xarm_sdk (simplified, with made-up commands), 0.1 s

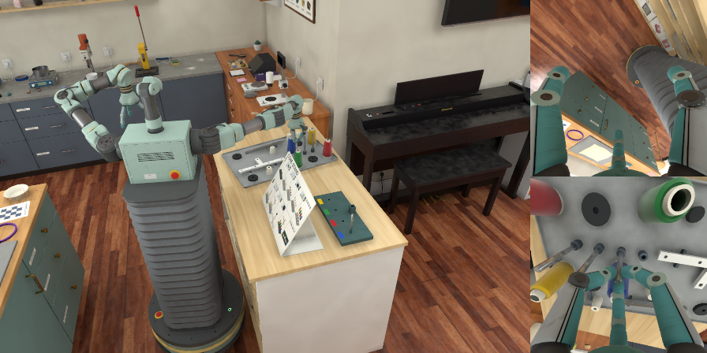R 516 -650 121, 4 -4 -100, 0 100 -4, 7, tips 0 -12 147, 11 6 147, -10 5 147. L 403 205 378, 0 0 -100, 0 -100 0, 142, tips 0 82 147, 71 -41 147, -71 -41 147. Base. Camera -1429 -429 1232, 82 -1 -57, -5 -100 -5
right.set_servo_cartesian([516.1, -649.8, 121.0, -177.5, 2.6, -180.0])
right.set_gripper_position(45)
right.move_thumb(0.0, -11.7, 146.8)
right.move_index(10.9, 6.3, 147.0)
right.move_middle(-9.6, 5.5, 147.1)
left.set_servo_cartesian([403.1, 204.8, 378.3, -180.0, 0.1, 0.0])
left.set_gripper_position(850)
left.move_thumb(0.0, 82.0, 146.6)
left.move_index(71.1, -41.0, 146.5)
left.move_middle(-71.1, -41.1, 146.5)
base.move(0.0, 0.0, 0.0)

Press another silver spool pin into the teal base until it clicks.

right.set_gripper_position(0)
right.move_thumb(0.0, -3.7, 141.8)
right.move_index(-0.6, -0.2, 139.5)
right.move_middle(0.9, -0.5, 139.5)
left.set_servo_cartesian([403.4, 204.7, 378.2, -180.0, 0.1, 0.0])
